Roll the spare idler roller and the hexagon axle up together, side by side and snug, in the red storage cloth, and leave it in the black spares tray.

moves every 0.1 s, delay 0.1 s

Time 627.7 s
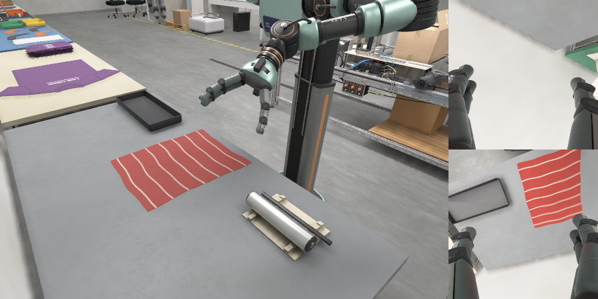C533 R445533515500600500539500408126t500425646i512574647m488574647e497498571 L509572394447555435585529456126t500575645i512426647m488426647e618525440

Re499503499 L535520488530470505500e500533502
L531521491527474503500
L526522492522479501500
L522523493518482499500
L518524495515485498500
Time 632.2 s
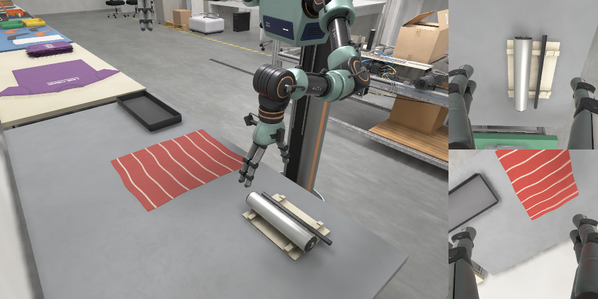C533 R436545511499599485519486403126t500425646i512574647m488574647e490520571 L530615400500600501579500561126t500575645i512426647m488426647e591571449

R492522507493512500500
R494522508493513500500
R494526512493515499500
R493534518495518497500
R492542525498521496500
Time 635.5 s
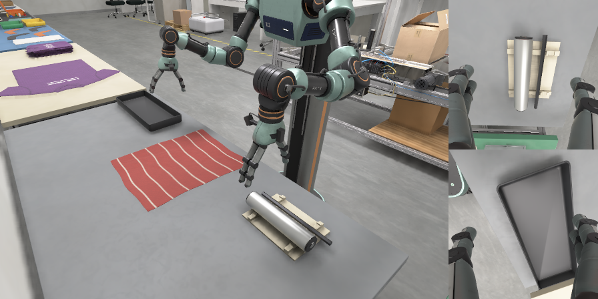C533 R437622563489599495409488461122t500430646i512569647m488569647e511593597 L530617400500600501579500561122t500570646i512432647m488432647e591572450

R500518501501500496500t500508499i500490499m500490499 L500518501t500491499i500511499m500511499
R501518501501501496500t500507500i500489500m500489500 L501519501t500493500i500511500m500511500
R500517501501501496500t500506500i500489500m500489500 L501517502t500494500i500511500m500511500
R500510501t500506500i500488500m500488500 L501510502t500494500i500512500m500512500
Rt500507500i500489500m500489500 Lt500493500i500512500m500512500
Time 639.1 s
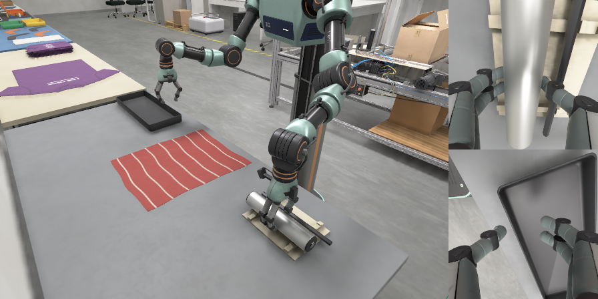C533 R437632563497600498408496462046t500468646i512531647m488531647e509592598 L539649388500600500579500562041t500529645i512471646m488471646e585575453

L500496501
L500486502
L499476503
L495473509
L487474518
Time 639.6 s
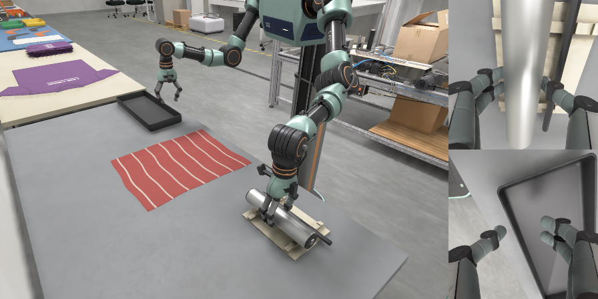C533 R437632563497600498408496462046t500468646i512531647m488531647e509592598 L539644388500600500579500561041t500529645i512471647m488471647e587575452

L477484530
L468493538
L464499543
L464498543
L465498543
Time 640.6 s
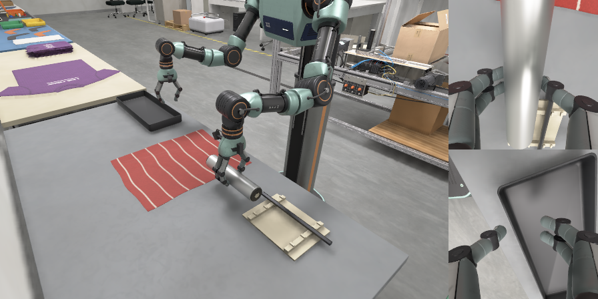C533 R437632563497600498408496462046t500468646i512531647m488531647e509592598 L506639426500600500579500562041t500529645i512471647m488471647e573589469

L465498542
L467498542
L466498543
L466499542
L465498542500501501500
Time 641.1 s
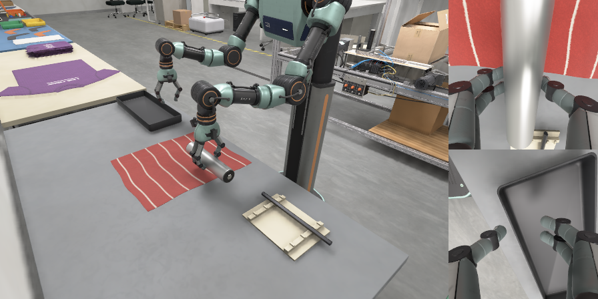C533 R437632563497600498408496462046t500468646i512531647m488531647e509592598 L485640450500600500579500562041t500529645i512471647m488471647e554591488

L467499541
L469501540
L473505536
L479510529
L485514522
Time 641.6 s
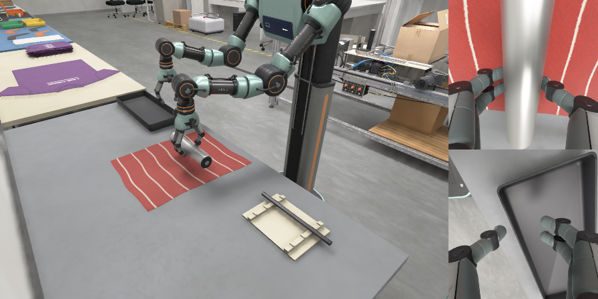C533 R437632563497600498408496462046t500468646i512531647m488531647e509592598 L468642470500600500579500561041t500529645i512471647m488471647e542586500

L493517512
L499517504
L501510500
hold
hold
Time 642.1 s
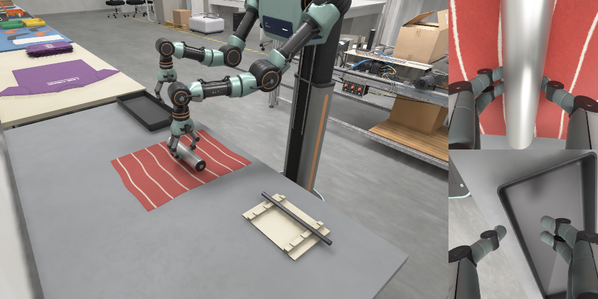C533 R437632563497600498408496462046t500468646i512531647m488531647e509592598 L465651475500600500579500561041t500529645i512471647m488471647e540585501

L502497501
L502498501
hold
hold
L501497500
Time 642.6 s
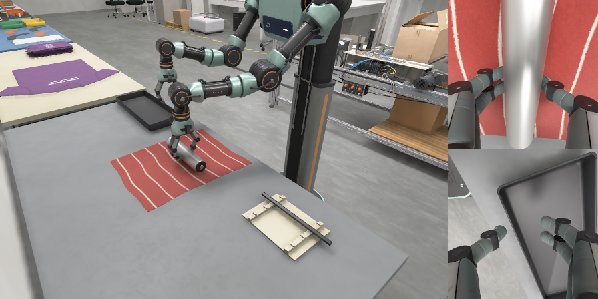C533 R437632563497600498408496462046t500468646i512531647m488531647e509592598 L465651474500600500579500561041t500529645i512471647m488471647e540585501

L501497499
hold
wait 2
L501499501
L501500501
L501501501
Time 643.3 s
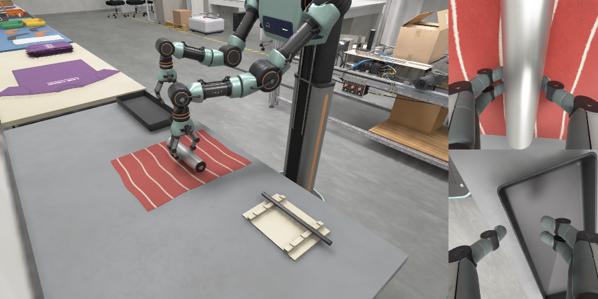C533 R437632563497600498408496462046t500468646i512531647m488531647e509592598 L465651474500600500579500561041t500529645i512471647m488471647e540585501

L501502501
L502502501
L502502501
L502497501
hold
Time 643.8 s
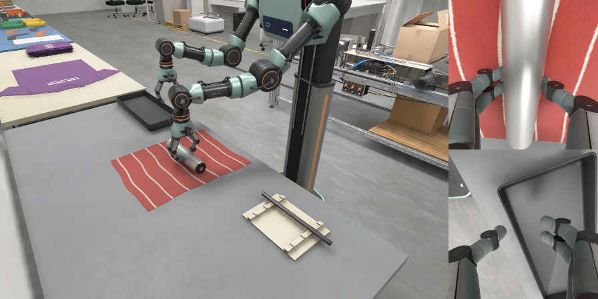C533 R437632563497600498408496462046t500468646i512531647m488531647e509592598 L465652474499600500579501561040t500528645i512471647m488471647e540584501

hold
hold
Lt500474491i500523492m500523492
hold
L501499500t500486496i500512497m500512497
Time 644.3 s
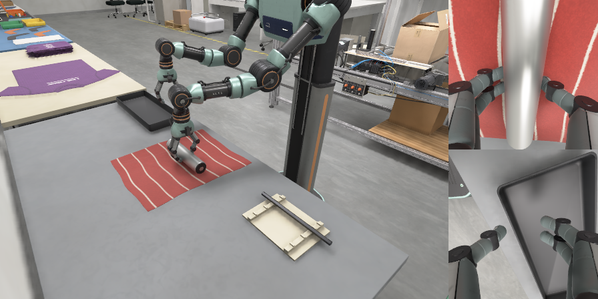C533 R437632563497600498408496462046t500468646i512531647m488531647e509592598 L465652474500600500579500561040t500529645i512471646m488471646e540585501

L501498500t500499500i500500501m500500501
Lt500501500i500498501m500498501
Lt500502500i500497500m500497500
Lt500503499i500496499m500496499
Lt500506499i500494499m500494499
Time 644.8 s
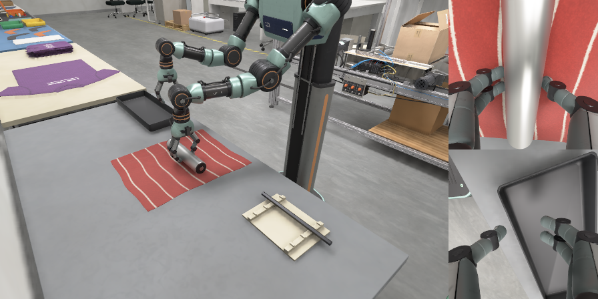C533 R437632563497600498408496462046t500468646i512531647m488531647e509592598 L465652474500600500579500561046t500532645i512469647m488469647e540584501

L502490501t500505500
L502476501i500497500m500497500
L505466497
L512465491
L523475482
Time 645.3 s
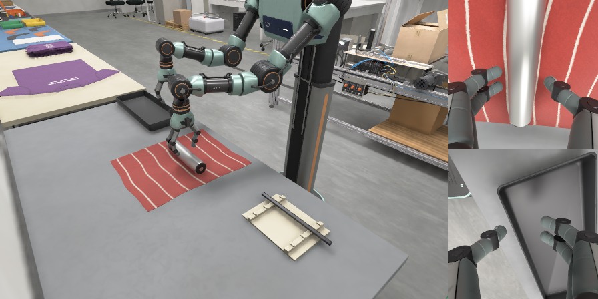C533 R437632563497600498408496462046t500468646i512531647m488531647e509592598 L467640472499600500579501561057t500537645i512463647m488463647e542586501

L533486471
L541494464500499499500
L544497462
L543497463
L543496463
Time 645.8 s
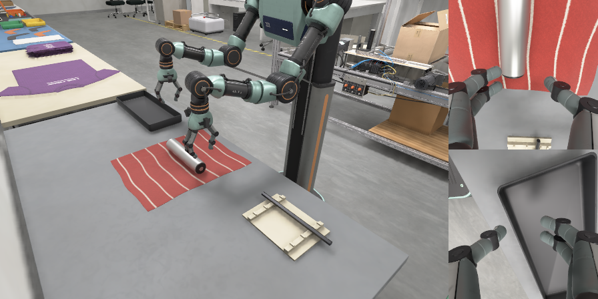C533 R437632563497600498408496462046t500468646i512531647m488531647e509592598 L485636456500600500579500562057t500537645i512463647m488463647e554592492

L543496464
L543497464500499500500
L543497463
L542497464
L543497463
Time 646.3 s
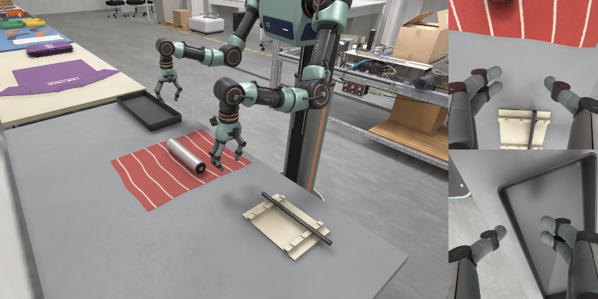C533 R437632563497600498408496462046t500468646i512531647m488531647e509592598 L508635436500600499578501562057t500537645i512463647m488463647e575593474

L542497464
L543496463
L542496464500499500500
L543496464
L542496465
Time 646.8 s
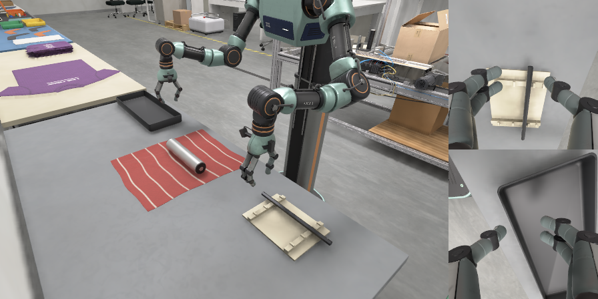C533 R437632563497600498408496462046t500468646i512531647m488531647e509592598 L531634416500600500578500563057t500537645i512463647m488463647e598582458

L533496473
L517497487
hold
hold
hold
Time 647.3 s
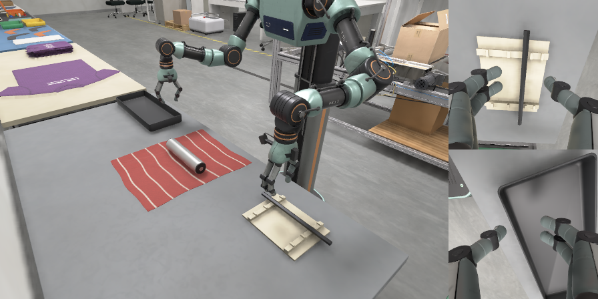C533 R437632563497600498408496462046t500468646i512531647m488531647e509592598 L541633407500600500578500563057t500537645i512463647m488463647e608572452

hold
L501499502
hold
hold
hold
L510508490t500492500i500508500m500508500
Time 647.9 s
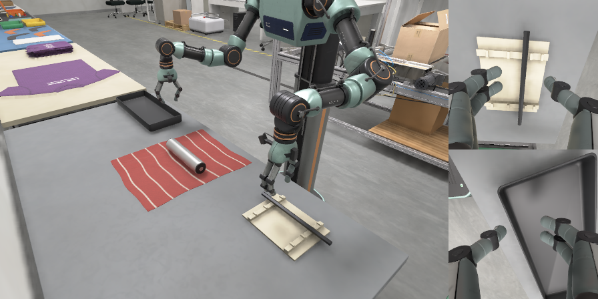C533 R437632563497600498408496462046t500468646i512531647m488531647e509592598 L541633407500600500578500563057t500537645i512463647m488463647e608572452

L519518479500501500500t500488500i500512500m500512500
L523524476t500488500i500512500m500512500
L521524478500502500500t500497499i500503499m500503499
L514521486t500488497i500510498m500510498
L506518495t500497500i500503500m500503500
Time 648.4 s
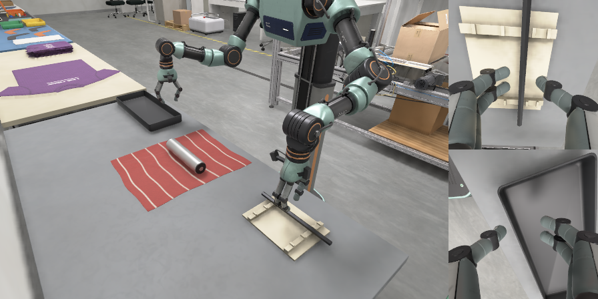C533 R437632563497600498408496462046t500468646i512531647m488531647e509592598 L550644396500600501579500561034t500526645i512474646m488474646e606574452

L502517499t500490498i500508498m500508498
L501516501t500500501i500501500m500501500
L500509501t500504502i500498501m500498501
hold
hold
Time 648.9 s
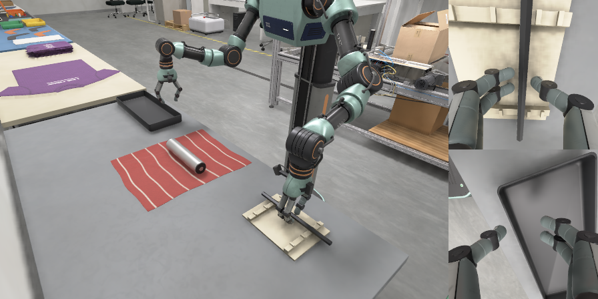C533 R437632563497600498408496462046t500468646i512531647m488531647e509592598 L551652396500600500579500561023t500520644i512480646m488480646e603577454

Lt500502500
hold
L501499501
Lt500495500i500505500m500505500
hold
L501499501t500495500i500505500m500505500
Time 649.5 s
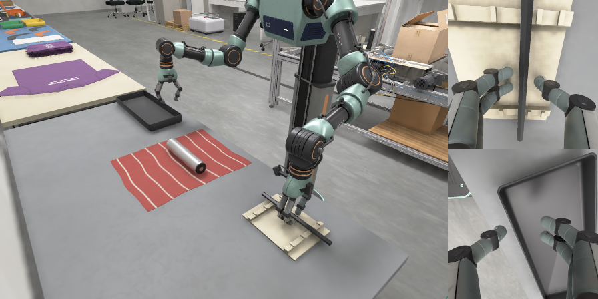C533 R437632563497600498408496462046t500468646i512531647m488531647e509592598 L551652395500600500579500561023t500521645i512481647m488481647e603577454

Lt500495500i500505500m500505500
Lt500495500i500505500m500505500
Lt500495500i500505500m500505500
Lt500495500i500505500m500505500
Lt500495500i500505500m500505500
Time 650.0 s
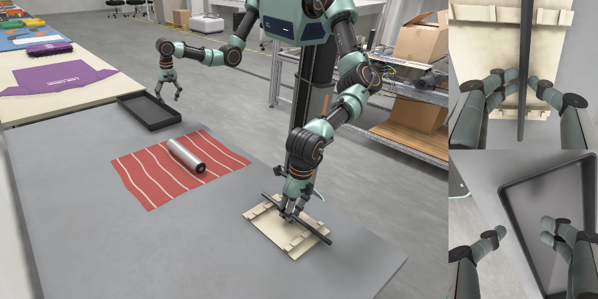C533 R437632563497600498408496462046t500468646i512531647m488531647e509592598 L551652395500600500579500561011t500514646i512486647m488486647e603577454

Lt500495498i500504498m500504498
Lt500486493i500512495m500511495
L501493502t500477487i500519491m500519491
L500481502t500475485i500520490m500520490
L498472505t500475486i500521490m500521490
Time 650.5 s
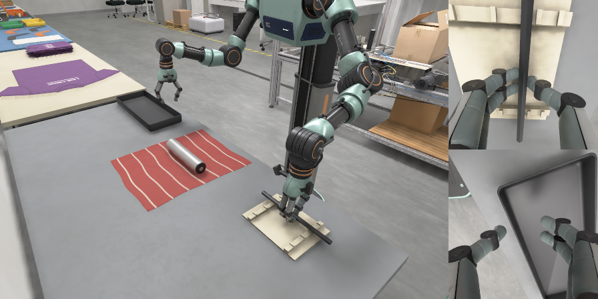C533 R437632563497600498408496462046t500468646i512531647m488531647e509592598 L551649395500600500579500561006t500511644i512488646m488488646e605575453

L494471510
L485477521t500476487
L474487534
L467496543
L465498546
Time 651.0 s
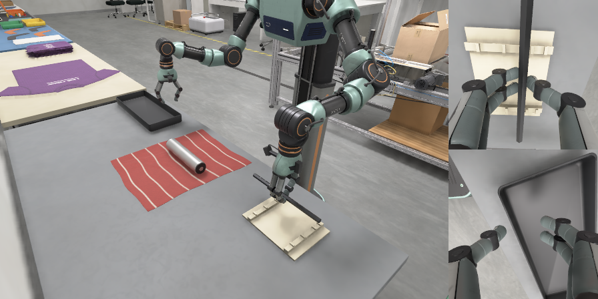C533 R437632563497600498408496462046t500468646i512531647m488531647e509592598 L541641408500600500579500561005t500511644i512489646m488489646e606577455

L465498546
L466498544
L466499545
L466498545
L466498545
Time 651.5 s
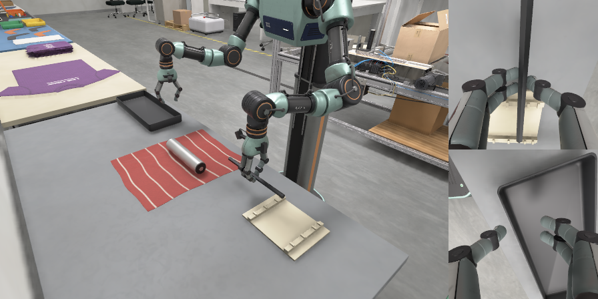C533 R437632563497600498408496462046t500468646i512531647m488531647e509592598 L524641430500600500579500561005t500511644i512489646m488489646e596588464

L465498545
L465499546
L465499546
L466498546
L465498546
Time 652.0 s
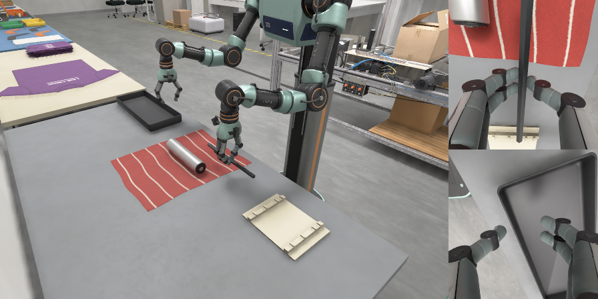C533 R437632563497600498408496462046t500468646i512531647m488531647e509592598 L504641453500600500579500561005t500511644i512489646m488489646e578599483

L466499544
L467499543
L468501543
L470504541
L476509533
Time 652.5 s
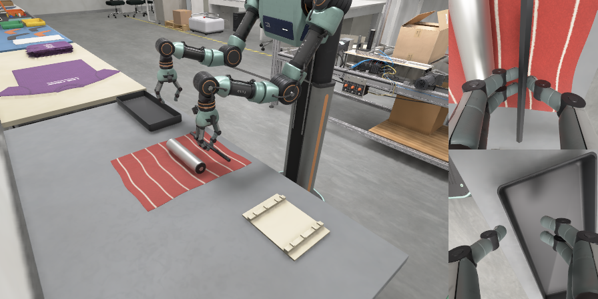C533 R437632563497600498408496462046t500468646i512531647m488531647e509592598 L486642477500600500579500561005t500511644i512489646m488489646e560599505

L483516524
L491519514
L497520506
L501516501
L502507500
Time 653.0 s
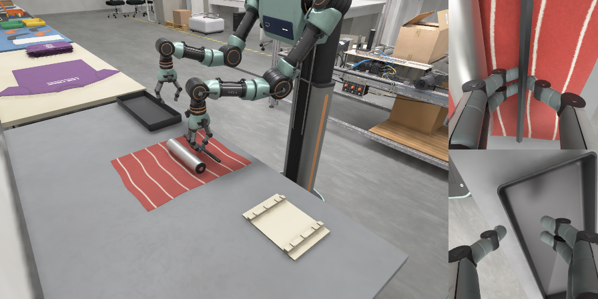C533 R437632563497600498408496462046t500468646i512531647m488531647e509592598 L479652486500600500579500561005t500511644i512489646m488489646e554597513

hold
hold
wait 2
L501498499
hold
hold
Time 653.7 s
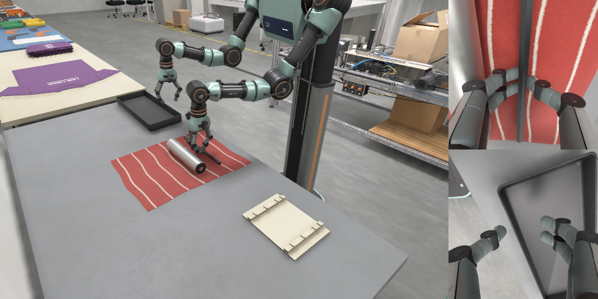C533 R437632563497600498408496462046t500468646i512531647m488531647e509592598 L479653485500600500579500561005t500511644i512489646m488489646e554597513

hold
L501499500
L501501500
L501503501t500477487i500522489m500522489
L501503501
L501503501
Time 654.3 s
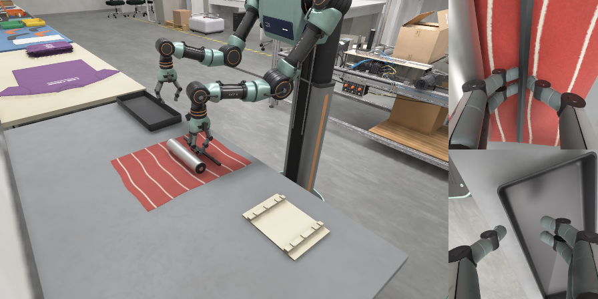C533 R437632563497600498408496462046t500468646i512531647m488531647e509592598 L479654485500600500579500561005t500511644i512489646m488489646e554597513

L501503500
L501498501t500476486i500520490m500520490
hold
hold
hold
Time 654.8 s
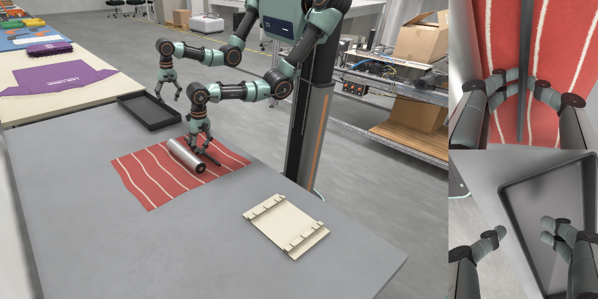C533 R437632563497600498408496462046t500468646i512531647m488531647e509592598 L479655485500600500579500561005t500511644i512489646m488489646e554597513

L501498500
hold
L501499500
L501497500t500481490i500516493m500516493
L501495500t500493497i500505498m500505498
Lt500505501i500496500m500496500
Lt500507501i500495500m500495500
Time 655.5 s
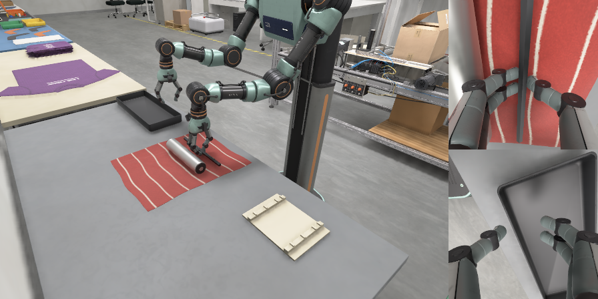C533 R437632563497600498408496462046t500468646i512531647m488531647e509592598 L479654485500600500579500561006t500511644i512488646m488488646e554597512

Lt500507501i500495500m500495500
hold
Lt500501500i500499500m500499500
L501498500
L501487500t500499500
